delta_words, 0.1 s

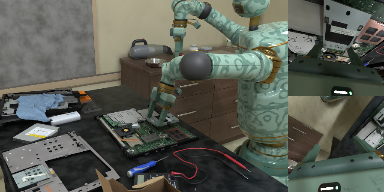R 173 267 1314, 0 100 0, -26 0 -96, 110. L 47 481 999, -32 93 -17, 46 0 -89, 79. Camera 532, 0 36 93, 100 -1 0

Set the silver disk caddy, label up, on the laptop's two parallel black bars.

R right 0 L down 3 away 1 tipaway 0 close 10
